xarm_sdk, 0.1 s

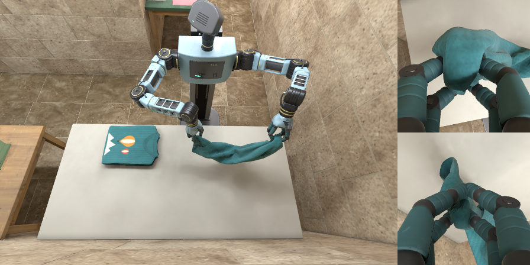R 502 -58 310, 12 17 -98, -81 59 0, 0, tips 19 -1 130, 19 7 133, -19 4 132, -19 -14 132. L 571 308 434, 52 -11 -85, -21 -98 0, 1, tips 19 5 130, 19 -12 131, -19 -2 131, -19 6 131. Base. Camera 884 -81 1226, -40 4 -91, 1 100 3
right.set_servo_cartesian([502.0, -58.4, 309.7, -179.9, 12.0, -125.9])
right.set_gripper_position(0)
right.move_thumb(18.6, -0.8, 130.2)
right.move_index(18.6, 7.2, 132.6)
right.move_middle(-18.6, 4.2, 132.2)
right.move_ring(-18.6, -13.7, 131.6)
left.set_servo_cartesian([571.1, 307.9, 434.1, -180.0, -32.3, -12.3])
left.set_gripper_position(8)
left.move_thumb(18.8, 4.9, 130.5)
left.move_index(18.6, -12.3, 131.1)
left.move_middle(-18.6, -2.4, 130.8)
left.move_ring(-18.6, 6.1, 131.4)
base.move(0.0, 0.0, 0.0)

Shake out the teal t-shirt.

right.set_servo_cartesian([506.0, -80.5, 357.3, -179.7, 14.9, -126.8])
right.move_thumb(18.6, 35.8, 95.6)
right.move_index(18.6, -43.0, 71.5)
right.move_middle(-18.6, -45.5, 69.4)
right.move_ring(-18.6, 38.6, 75.9)
left.set_servo_cartesian([568.7, 311.8, 456.3, -179.8, -32.9, -15.9])
left.set_gripper_position(0)
left.move_thumb(18.6, -32.8, 96.7)
left.move_index(18.6, 38.7, 75.6)
left.move_middle(-18.6, 44.5, 71.9)
left.move_ring(-18.6, -42.0, 73.4)
